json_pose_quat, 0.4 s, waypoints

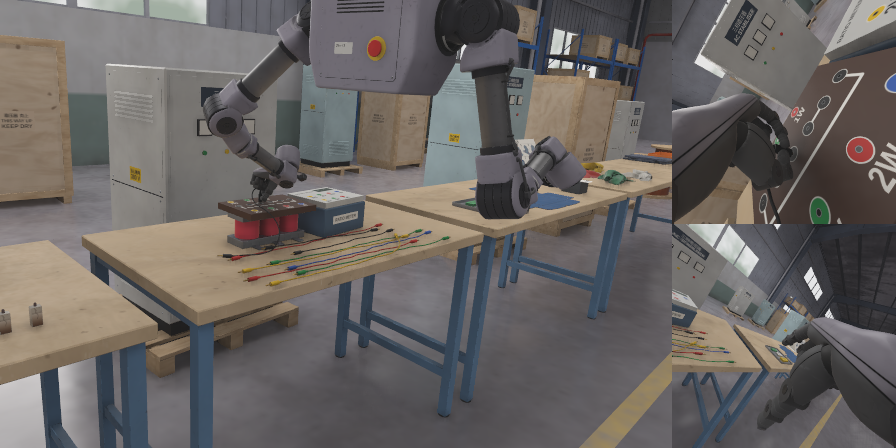R 512 -171 283, 43 43 -80, 61 51 60, 72, tips 15 -12 123, 26 105 125, 5 44 74, -11 40 66, -27 38 60. L 212 616 145, -17 34 -93, -44 -87 -23, 0, tips 13 -32 108, 21 -47 108, 5 -46 62, -12 -43 56, -28 -41 50. Base. Camera -1000 -739 552, 74 62 -26, 65 -75 7
{"right": {"position": [0.512, -0.171, 0.283], "rotation": [0.110, 0.394, 0.862, 0.300], "gripper": 0.072, "thumb": [0.015, -0.012, 0.123], "index": [0.026, 0.105, 0.125], "middle": [0.005, 0.044, 0.074], "ring": [-0.011, 0.040, 0.066], "little": [-0.027, 0.038, 0.060]}, "left": {"position": [0.212, 0.616, 0.145], "rotation": [0.148, -0.959, 0.210, 0.120], "gripper": 0.000, "thumb": [0.013, -0.032, 0.108], "index": [0.021, -0.047, 0.108], "middle": [0.005, -0.046, 0.062], "ring": [-0.012, -0.043, 0.056], "little": [-0.028, -0.041, 0.050]}, "base": [0.000, 0.000, 0.000]}

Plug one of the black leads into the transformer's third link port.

{"right": {"position": [0.510, -0.172, 0.283], "rotation": [0.109, 0.394, 0.862, 0.300], "index": [0.026, 0.104, 0.124], "middle": [0.005, 0.043, 0.075], "little": [-0.027, 0.037, 0.061]}, "left": {"position": [0.203, 0.615, 0.132], "rotation": [0.149, -0.958, 0.209, 0.125], "thumb": [0.018, -0.052, 0.099], "index": [0.020, -0.032, 0.097]}}
